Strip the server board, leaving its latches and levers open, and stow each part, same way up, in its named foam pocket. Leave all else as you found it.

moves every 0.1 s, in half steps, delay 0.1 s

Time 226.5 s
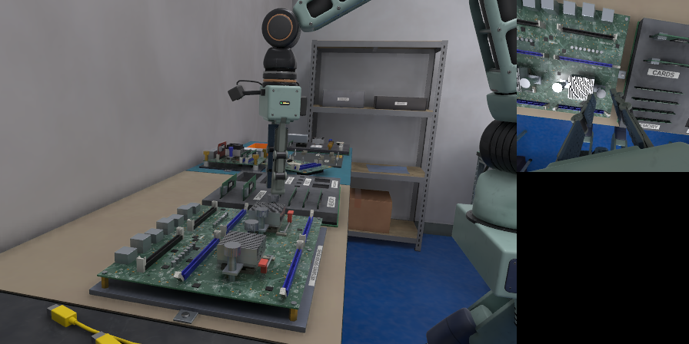C512 R510544433500600501485499599035e590438421

R500516500
R502506502498500500500
R500500502
hold
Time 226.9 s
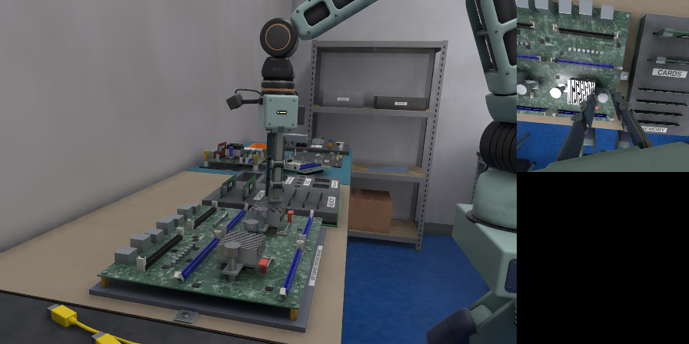C512 R510547433500600500487500599035e587439420

R500500498500500500478
R500500500500506500500
R500500500500508500500
R500500500500488500500
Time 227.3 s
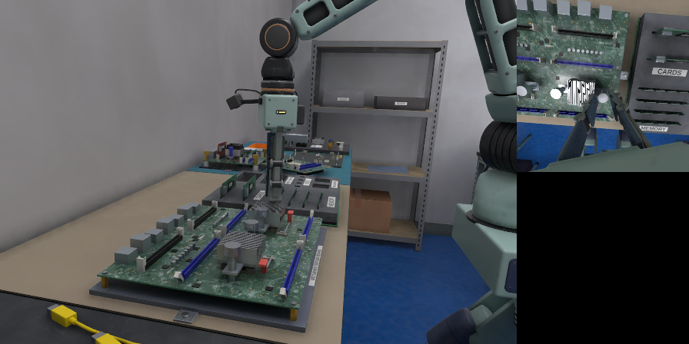C512 R510547433500600500490500599021e587439420

R500500500500460500500
R500500500500426500500
R500500500500398500491
R500500500500386500500
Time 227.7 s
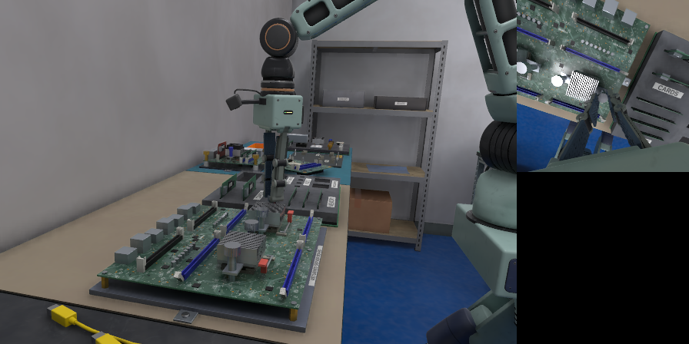C512 R510547433500600500451500587020e587439421

R500500500500386500500
R500500500500384500500
R500500500498386500500
R500500500498386500500
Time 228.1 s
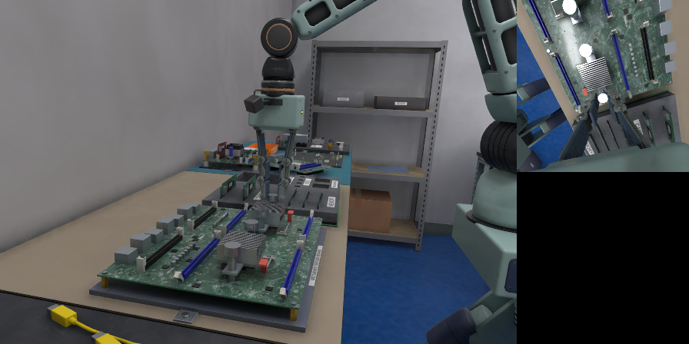C512 R510547433500600500402500519020e588439424

R500500500500386500500
R500500500500386500500
R500500500500384500500
R500500500500386500500
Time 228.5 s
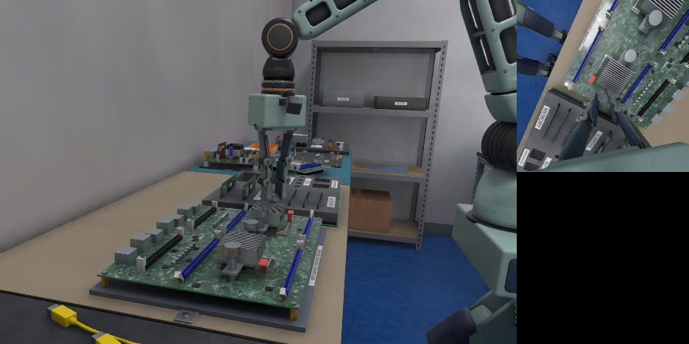C512 R510547433500600500429500430020e588439428

R500500500500384500500
R500500500500384500500
R498500500500386500500
R498500498500384500500
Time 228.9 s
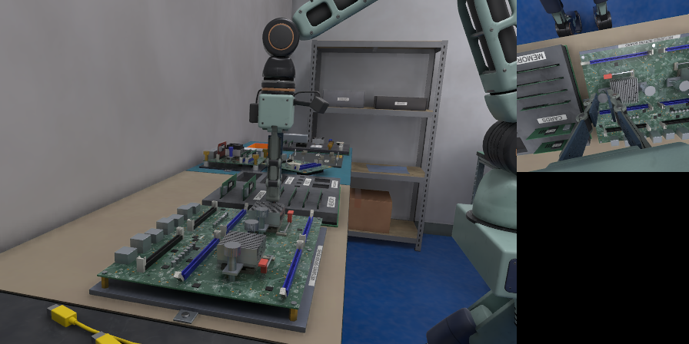C512 R510547433500600500508500400020e589439431

R498500498500384500500
R500500498500386500500
R500500498498386500500
R500500498498384500500
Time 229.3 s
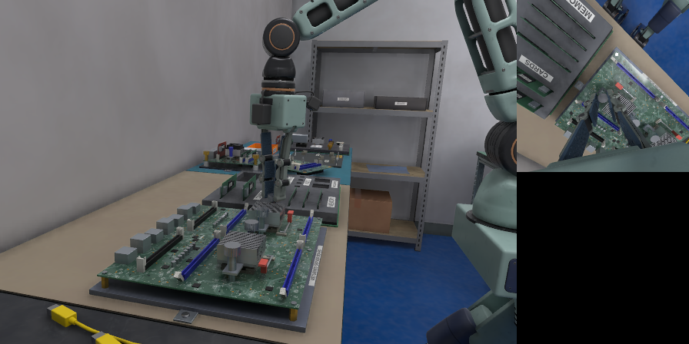C512 R510547433500600500574500433020e589439433

R500500498500384500500
R500500498500386500500
R500500498500386500500
R500500498498386500500e498502510
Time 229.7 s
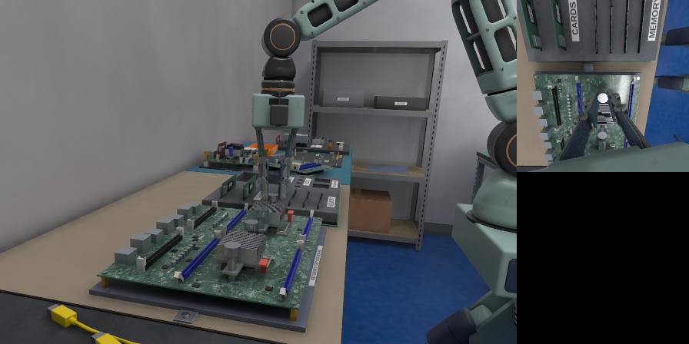C512 R510547433500600500597500525020e589439437

R500500498498384500500
R500500498500384500500
R500500498500390500500
R500500498498414500500
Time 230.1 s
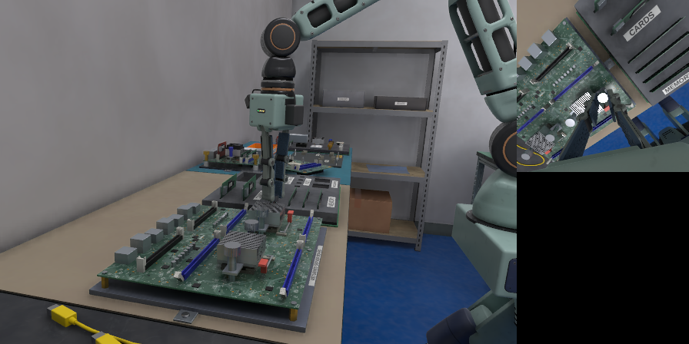C512 R510547433500600500553500585020e589440439

R500500498498442500500
R500500498500454500500
R500500498498456500500
R500500498498458500500e501506526
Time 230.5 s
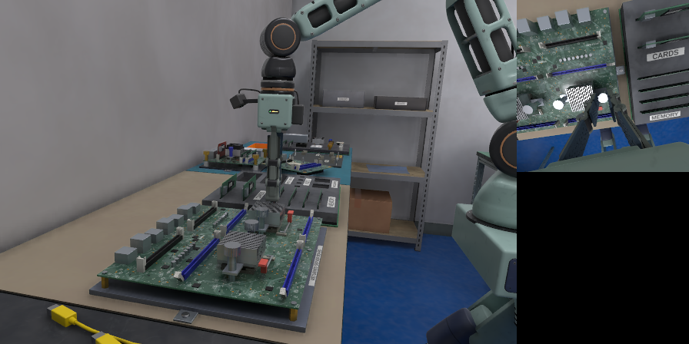C512 R510547433500600500506500600020e588440442

R500500498498472500500e501508532
R500500498498488500500
hold
hold
